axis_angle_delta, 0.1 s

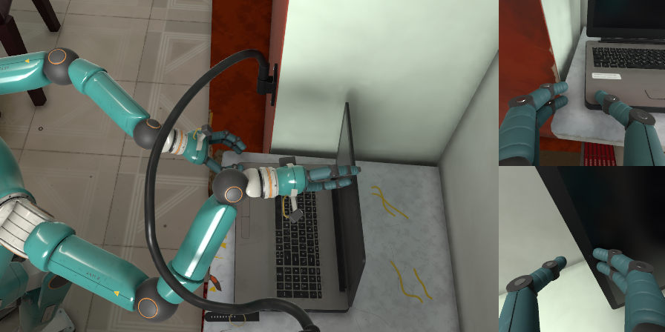R 650 -647 1036, 85 -52 -3, 17 33 -93, 41, tips 0 -31 146, 12 24 145, -12 30 147. L 622 -356 791, 70 -58 -42, -65 -76 -3, 39, tips 0 28 145, 12 -28 146, -12 -28 147. Camera 44 -980 2032, 39 39 -83, 75 -66 4

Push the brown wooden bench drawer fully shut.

right position: 2.3 -2.1 -0.4; rotation: 0.72 -0.01 -0.69 2.9; gripper: 4.3; thumb: 0.0 0.0 0.0; index: 0.0 0.4 0.3; middle: 0.0 0.0 0.0
left position: 0.1 0.2 -0.8; rotation: 0.99 0.13 -0.06 1.2; gripper: 3.5; thumb: 0.0 -0.4 -0.1; index: 0.0 0.1 0.1; middle: 0.0 0.0 0.0
